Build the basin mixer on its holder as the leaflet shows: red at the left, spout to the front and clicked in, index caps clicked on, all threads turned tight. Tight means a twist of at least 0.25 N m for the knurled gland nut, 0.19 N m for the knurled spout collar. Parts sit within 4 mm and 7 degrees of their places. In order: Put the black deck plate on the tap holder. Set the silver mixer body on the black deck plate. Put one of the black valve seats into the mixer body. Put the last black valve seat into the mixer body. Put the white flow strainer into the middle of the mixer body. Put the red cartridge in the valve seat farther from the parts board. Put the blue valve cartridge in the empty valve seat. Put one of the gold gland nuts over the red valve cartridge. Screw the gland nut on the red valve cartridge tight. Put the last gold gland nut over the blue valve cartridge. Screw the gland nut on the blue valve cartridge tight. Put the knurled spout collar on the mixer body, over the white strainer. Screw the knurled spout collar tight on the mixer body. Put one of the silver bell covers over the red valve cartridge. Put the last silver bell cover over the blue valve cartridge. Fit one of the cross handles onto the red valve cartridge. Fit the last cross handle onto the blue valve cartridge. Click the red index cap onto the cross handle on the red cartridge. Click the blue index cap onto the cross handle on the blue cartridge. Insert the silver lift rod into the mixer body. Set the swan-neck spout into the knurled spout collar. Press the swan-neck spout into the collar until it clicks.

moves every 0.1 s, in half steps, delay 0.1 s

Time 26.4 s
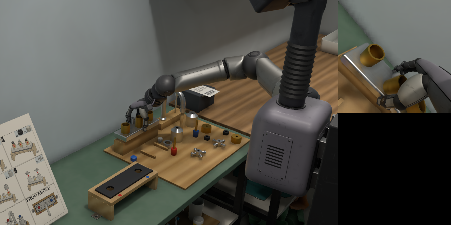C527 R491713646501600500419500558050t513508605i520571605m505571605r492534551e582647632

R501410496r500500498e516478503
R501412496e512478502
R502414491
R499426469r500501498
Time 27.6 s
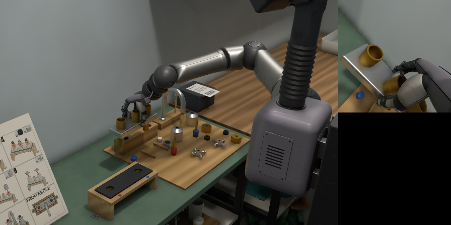C527 R489695614500600500419500558049t512508605i520571605m505571605r491536547e579639630

R494494354e428490465
R494494354e422498460
R493494356e418498452
R493496358
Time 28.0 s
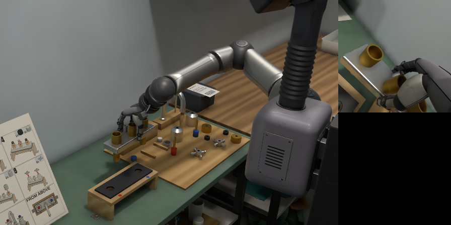C527 R488695592500600500419500558049t512508605i520571605m505571605r492536547e567637625

R495498363499500502500
R497504382
R498516413
R500520449
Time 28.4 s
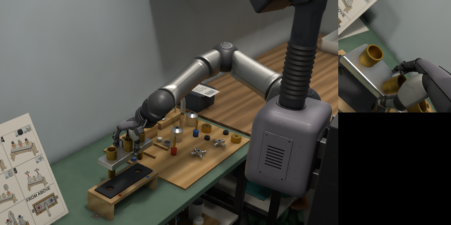C527 R487696571500600500419500558049t512508605i520571605m505571605r492536547e555636616

R500514474
hold
hold
hold
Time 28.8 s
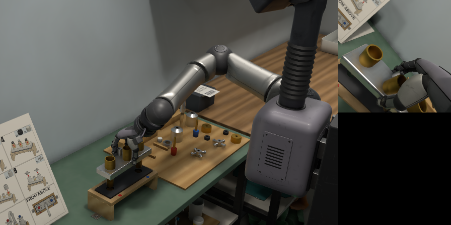C527 R486699567500600500419500558049t512508605i520571605m505571605r492536547e550638613

hold
hold
R504492498
hold
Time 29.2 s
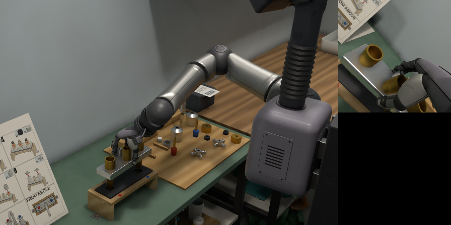C527 R486699567500600500419500558049t512508605i520571605m505571605r492536547e550638613

hold
Rt501536490i499481497r500501500
hold
hold
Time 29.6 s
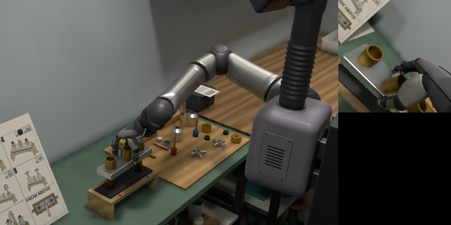C527 R487699567500600500419500558049t512508605i520571605m505571605r491536547e551638613

R504494498497502503500
R504496498495502503500
R504496498495502503500
hold
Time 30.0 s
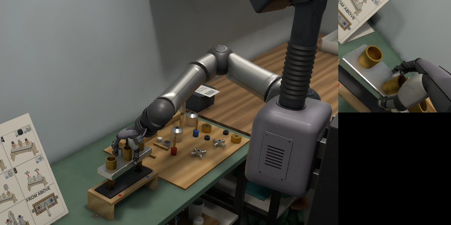C527 R487699567499600498419500559049t511508605i520570605m505571605r491537547e551638613

R501498498
R501502498499500502500e502512504
R501508498t504536490
R501508498
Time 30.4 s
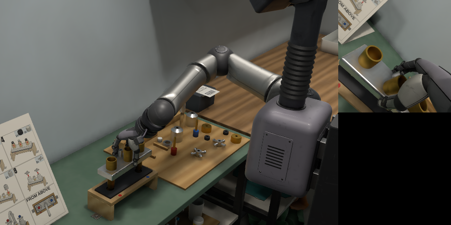C527 R487700567498600497419500559049t511508605i520570605m505571605r491537547e551639614

hold
R503498497
hold
R501494498
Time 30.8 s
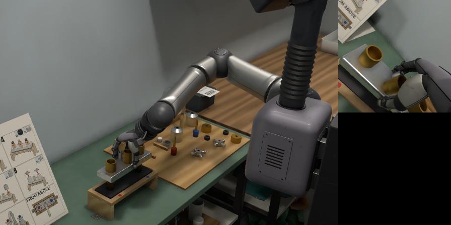C527 R487702567498600497419500559049t511508605i520570605m505571605r491537547e551640614

hold
R501494498
R501498498
R503502497
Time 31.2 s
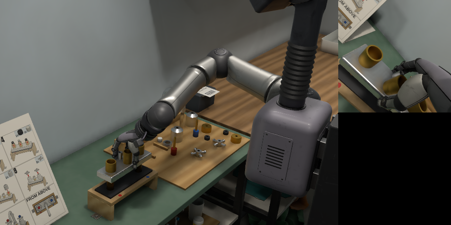C527 R487702567498600497419500559049t511508605i520570605m505571605r491537547e551641614

R503506497
R503506497
R503504497
Rt505536490
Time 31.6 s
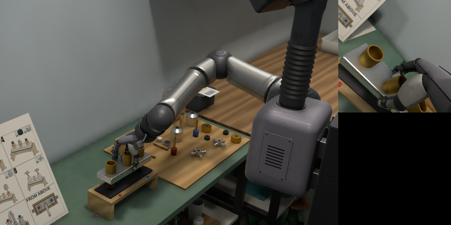C527 R487704567498600497419500559049t511508605i520570605m505571605r491537547e551641614

hold
hold
hold
R501510498
R501526498
